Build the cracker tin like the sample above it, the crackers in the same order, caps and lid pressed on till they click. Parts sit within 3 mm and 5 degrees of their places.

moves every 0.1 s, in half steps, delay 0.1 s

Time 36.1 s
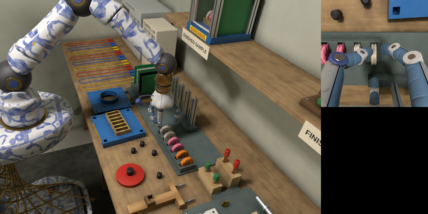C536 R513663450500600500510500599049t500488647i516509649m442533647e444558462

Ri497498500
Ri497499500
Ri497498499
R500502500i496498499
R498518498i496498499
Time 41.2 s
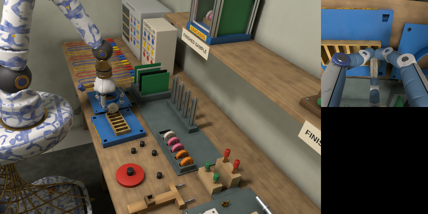C536 R457664470501600500503500600032t500492646i506504646m451528648e408537459

R500516500
R500516500
R500516500
R500510500
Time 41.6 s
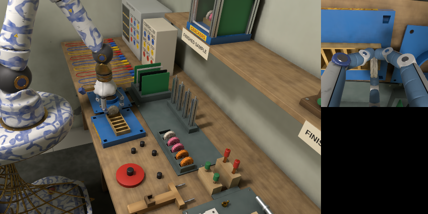C536 R457668470501600500503500600032t500492646i506504646m451528648e411538462

hold
hold
Rt500496501i502501500m495503500
hold
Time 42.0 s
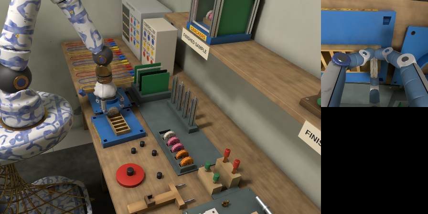C536 R457669470501600500503500600032t500492646i506504646m451529648e412539463

Rm495503499
Ri502501500m495503499
Ri501500501
Rm497502500
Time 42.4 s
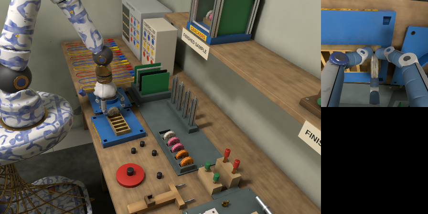C536 R457669470501600500503500600041t500488647i508506646m444532647e412539462

Rm498501500
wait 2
R498482500
R497464497
R501452496
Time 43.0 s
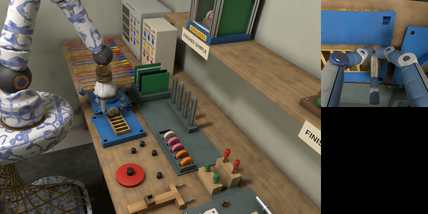C536 R457668470501600500503500600043t500488647i508505647m442533647e411538461

R510450494
R531464482
R554482469500502500500
R575496459500504502500
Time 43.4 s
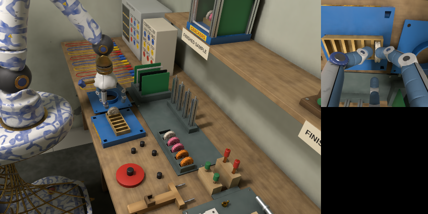C536 R460658468502600501503499600043t500488647i508505647m442533647e405535455

R587502450
R594504445500502500500
R594504445500504500500e571532520
R594506447
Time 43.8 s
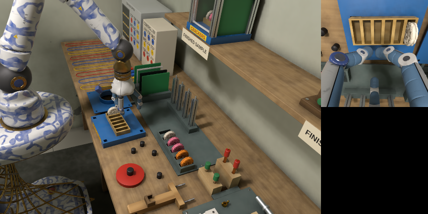C536 R478658457500600501505499600043t500488647i508505647m442533647e418540459

R594506447498502498500
R594504445498504498500
R594504445
R592506447500502498500
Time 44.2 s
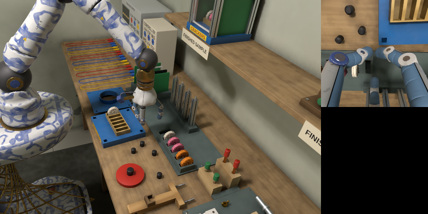C536 R499659445499600500508500600043t500488647i508505647m442533647e435549460

R585508451500504498500
R566516463
R542522477
R521514488
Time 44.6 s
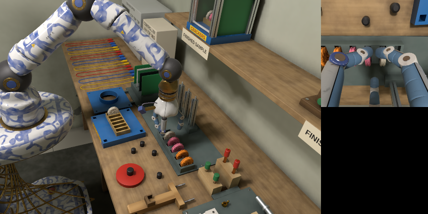C536 R517661434499600501510500600043t500488647i508505647m442533647e449560455

hold
hold
hold
R502520500e508514508
